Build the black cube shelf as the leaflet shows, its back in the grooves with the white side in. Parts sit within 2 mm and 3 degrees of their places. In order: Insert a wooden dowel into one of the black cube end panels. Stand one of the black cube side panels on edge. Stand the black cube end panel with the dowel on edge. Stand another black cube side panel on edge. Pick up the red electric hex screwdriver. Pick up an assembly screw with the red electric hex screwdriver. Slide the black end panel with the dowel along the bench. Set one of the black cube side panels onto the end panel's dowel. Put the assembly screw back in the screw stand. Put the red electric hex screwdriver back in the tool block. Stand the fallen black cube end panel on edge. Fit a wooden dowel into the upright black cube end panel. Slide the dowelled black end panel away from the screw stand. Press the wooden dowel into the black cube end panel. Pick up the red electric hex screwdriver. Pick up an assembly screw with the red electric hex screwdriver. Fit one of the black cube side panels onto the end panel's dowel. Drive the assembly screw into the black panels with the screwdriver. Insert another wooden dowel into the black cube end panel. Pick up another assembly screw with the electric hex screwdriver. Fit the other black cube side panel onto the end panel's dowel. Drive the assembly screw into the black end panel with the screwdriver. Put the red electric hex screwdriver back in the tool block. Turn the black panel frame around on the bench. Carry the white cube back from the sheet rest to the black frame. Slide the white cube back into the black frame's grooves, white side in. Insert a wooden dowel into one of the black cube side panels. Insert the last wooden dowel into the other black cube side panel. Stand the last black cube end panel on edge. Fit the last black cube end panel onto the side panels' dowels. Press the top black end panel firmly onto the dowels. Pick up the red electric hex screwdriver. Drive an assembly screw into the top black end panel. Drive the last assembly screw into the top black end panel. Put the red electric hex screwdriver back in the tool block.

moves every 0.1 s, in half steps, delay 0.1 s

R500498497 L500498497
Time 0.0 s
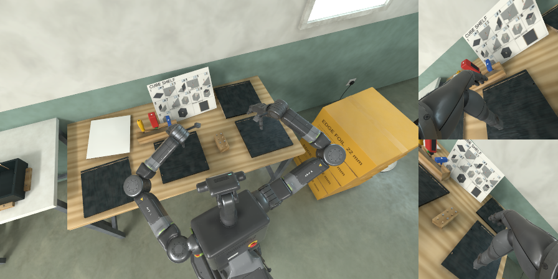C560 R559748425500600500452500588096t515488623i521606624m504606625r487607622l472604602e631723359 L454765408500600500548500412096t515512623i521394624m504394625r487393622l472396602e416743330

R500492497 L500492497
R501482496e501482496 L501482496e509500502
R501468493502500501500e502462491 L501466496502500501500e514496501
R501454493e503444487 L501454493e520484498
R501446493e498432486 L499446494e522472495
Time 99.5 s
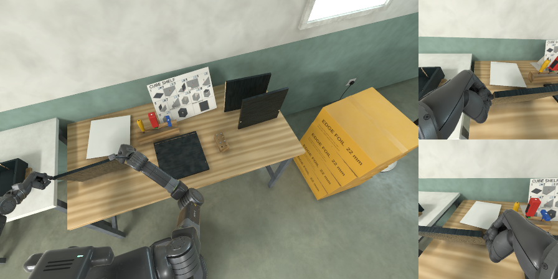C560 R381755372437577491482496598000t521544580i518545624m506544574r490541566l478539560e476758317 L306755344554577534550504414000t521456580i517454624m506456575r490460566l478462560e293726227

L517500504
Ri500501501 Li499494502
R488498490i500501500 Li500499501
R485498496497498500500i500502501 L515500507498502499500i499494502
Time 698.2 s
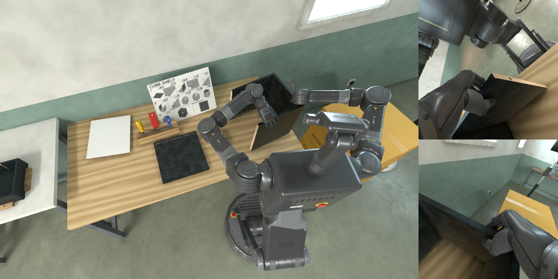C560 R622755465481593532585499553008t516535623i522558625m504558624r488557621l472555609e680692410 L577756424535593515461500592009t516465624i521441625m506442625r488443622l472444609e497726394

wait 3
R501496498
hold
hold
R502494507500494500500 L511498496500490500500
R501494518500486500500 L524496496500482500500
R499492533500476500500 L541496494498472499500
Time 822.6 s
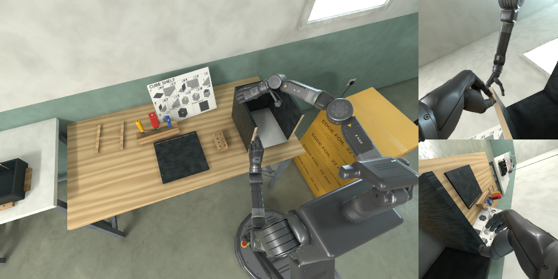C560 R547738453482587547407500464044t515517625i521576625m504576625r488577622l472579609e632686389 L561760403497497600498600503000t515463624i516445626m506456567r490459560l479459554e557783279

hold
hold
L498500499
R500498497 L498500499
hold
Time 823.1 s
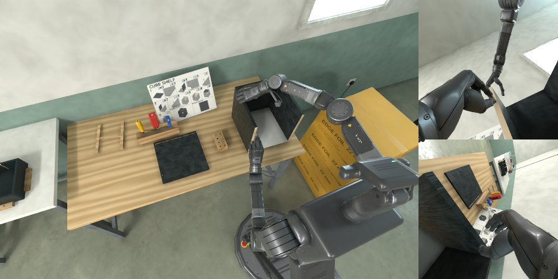C560 R547738453482587547407500464044t515517625i521576625m504576625r488577622l472579609e632686389 L561760403497497600498600503000t515463624i516445626m506456567r490459560l479459554e557783279

R500498497
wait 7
R501510498t500501500i500499500m500499500r500499500l500499500
R500526500
R500544500
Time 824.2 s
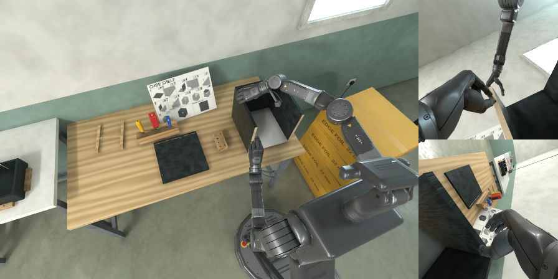C560 R547739453482586547407500464043t515517625i521576625m504576625r488577622l472579609e632686389 L561760403497497600498600503000t515463624i516445626m506456567r490459560l479459554e557783279

R500554500
R501556498
R501552498
R503540497
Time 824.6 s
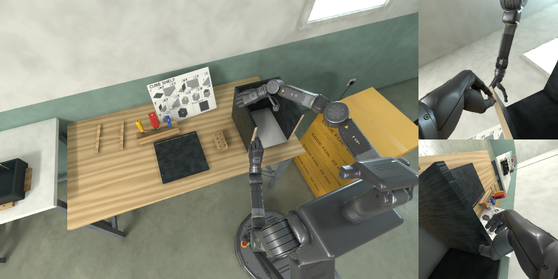C560 R547749454482587547407500464042t515518625i521575625m504575625r488576622l472578609e631692390 L561760403497497600498600503000t515463624i516445626m506456567r490459560l479459554e557783279

R501530496
R500514497
R500504497
hold
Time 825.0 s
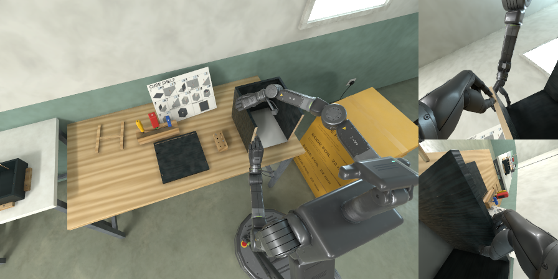C560 R547755453482587547407500464042t515518625i521575625m504575625r488576622l472578609e631696390 L561760403497497600498600503000t515463624i516445626m506456567r490459560l479459554e557783279

hold
Rt500505500i500495500m500495500r500495500l500495500
hold
Rt500505500i500495500m500495500r500495500l500495500
Rt500505500i500495500m500495500r500495500l500495500
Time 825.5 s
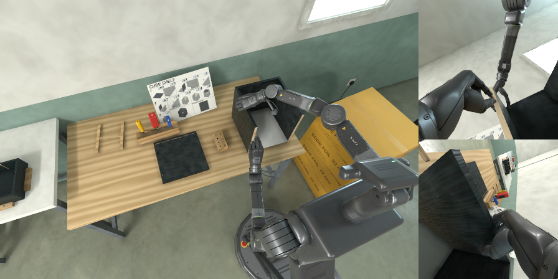C560 R547756453482587547407500464035t515522625i521572625m504571625r488572622l472574609e631696390 L561760403497497600498600503000t515463624i516445626m506456567r490459560l479459554e557783279

Rt500505500i500495500m500495500r500495500l500495500
Rt500505500i500495500m500495500r500495500l500495500
Rt500505500i500495500m500495500r500495500l500495500
Rt500505500i500495500m500495500r500495500l500495500
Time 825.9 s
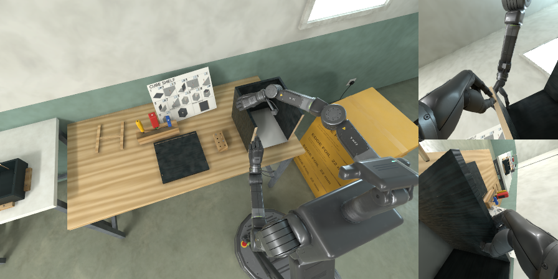C560 R547756453482587547407500464023t515527625i521566625m504565625r488566622l472568609e631696390 L561760403497497600498600503000t515463624i516445626m506456567r490459560l479459554e557783279

Rt500505500i500495500m500495500r500495500l501495500
Rt500505500i500495500m500495500r500494500l501495500
Rt500505500i500495500m500494500r500494500l500495500
Rt500510497i500496499m500498499r500494500l500494500
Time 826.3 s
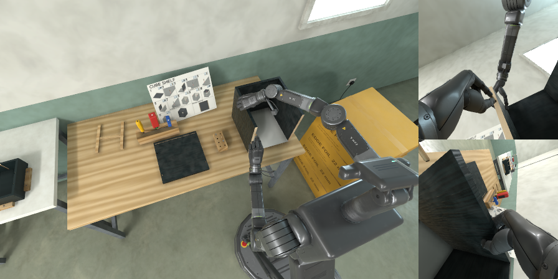C560 R547756453482587547407500464013t515532625i521560626m504559626r488560622l473562609e631696390 L561760403497497600498600503000t515463624i516445626m506456567r490459560l479459554e557783279

Rt503528488i499487494m500494496
Rt506544475i499479489m501489493r501493497
Rt507547471i499476488m501488493r501491496l501497499
Rm501487494
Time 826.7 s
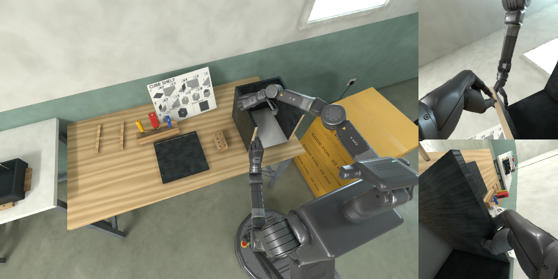C560 R547756454482586547407500464009t515534624i520558625m504558625r488557623l472556609e631696390 L561760403497497600498600503000t515463624i516445626m506456567r490459560l479459554e557783279

R498498496498500499500i500475488r501492496
hold
hold
hold
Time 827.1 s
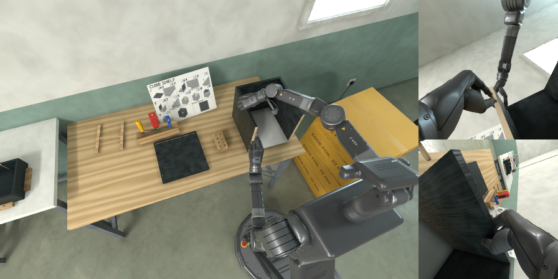C560 R547756454483587547407501464008t516535624i520558625m505558625r488556622l473556609e630697390 L561760403497497600498600503000t515463624i516445626m506456567r490459560l479459554e557783279

hold
hold
hold
hold
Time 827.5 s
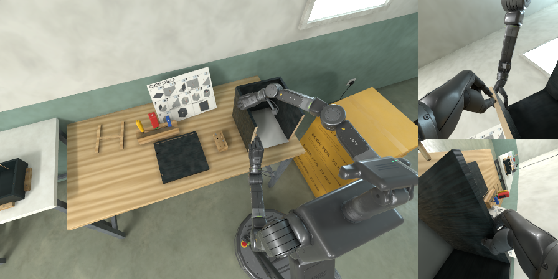C560 R547756454483587547407501464008t516535624i520558625m505557625r488556622l473556609e630697390 L561760403497497600498600503000t515463624i516445626m506456567r490459560l479459554e557783279

R495496493
hold
hold
hold
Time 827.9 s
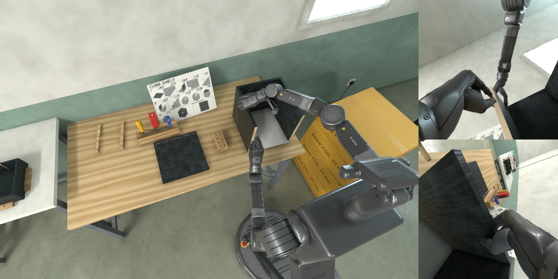C560 R547756454483587547407501464008t516535624i520558625m505557625r488556622l473555609e630697390 L561760403497497600498600503000t515463624i516445626m506456567r490459560l479459554e557783279

hold
hold
hold
hold
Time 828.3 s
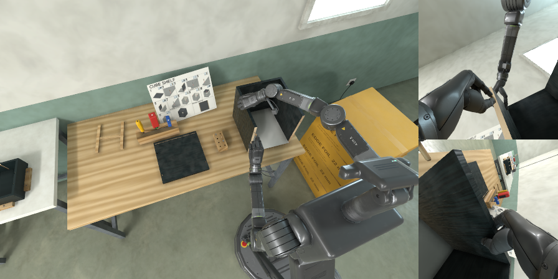C560 R547756454483587547407501464008t516535624i520558625m505557625r488556622l473555609e630696390 L561760403497497600498600503000t515463624i516445626m506456567r490459560l479459554e557783279

hold
hold
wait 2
L496498502
L493498505503502500500
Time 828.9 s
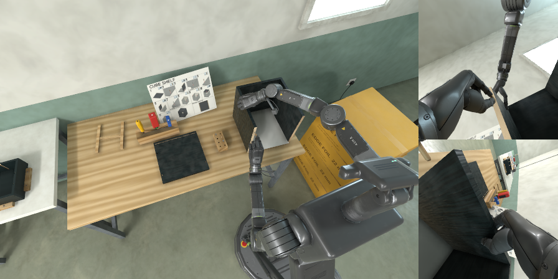C560 R547756454483587546407501464008t516535624i520558625m505557625r488556622l473555609e630696390 L561760403497497600498600503000t515463624i516445626m506456567r490459560l479459554e557783279

Rt505545473i500475488l500498500 L489498507
L492498504
L495498503
hold
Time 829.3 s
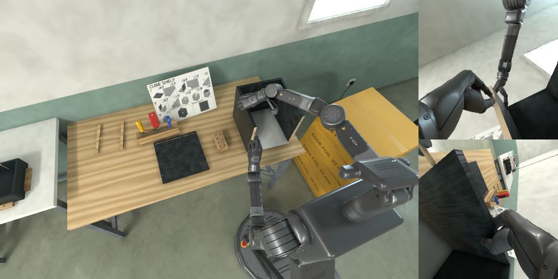C560 R547756454483587547407501464008t516535624i520558625m505557625r488556622l472555609e630696390 L560760404498496600499600504000t515463624i516445626m506456567r490459560l479459554e555783280

L499498502
L497498500
L497498503
L497498503
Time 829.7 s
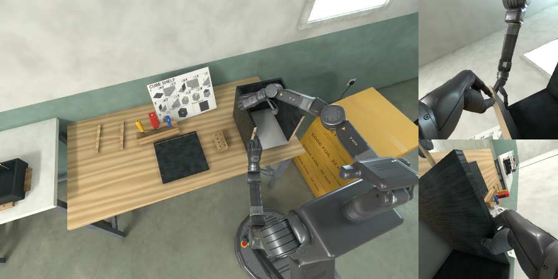C560 R547756454483587547407501464008t516535624i521558625m505557625r488556622l472555609e630696390 L560760405498496600499600504000t515463624i516445626m506456567r490459560l479459554e555783281

hold
hold
L497498503t501492498i502510496r499499499
Lt502488496i503514494m500499498l500500499
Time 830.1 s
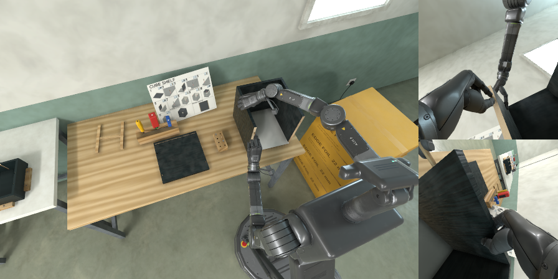C560 R547756454483587547407501464008t516535624i521558625m505557625r488556622l472555609e630697390 L559760405498496600498600504000t515463624i516446626m506456567r490459560l479459554e555783282

L497498503t502486495i503514494r500499498l500499498
R495496491 Lt502485495i502513495m500500497r500499498
Lt501489496m500500498r500499498l500499498
hold
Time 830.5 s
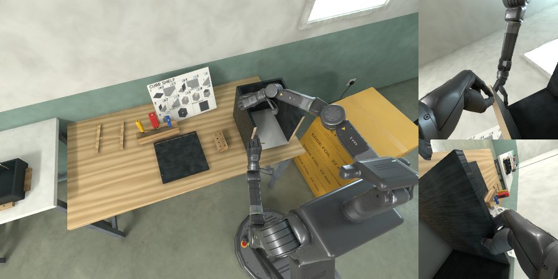C560 R547756454483587547407501464008t516535624i521558625m505557625r488556622l472555609e630696390 L559760406498496600499600504000t515460623i518450624m506456564r490457557l478458552e555783282

Lr500500499
hold
Lm500500499
R500498497500500500500
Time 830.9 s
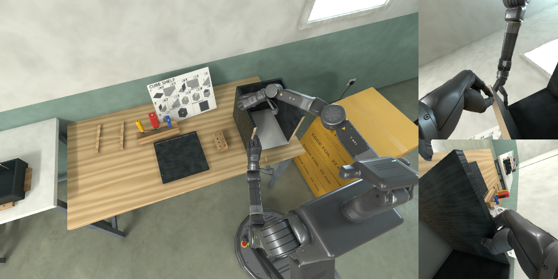C560 R547756454483587547407501464008t516535624i521558625m505557625r488556622l472555609e631696390 L559760406498496600498600504000t515460623i518450625m506455563r490457556l478458551e555783282

hold
Li501509496
Lt501490496
hold
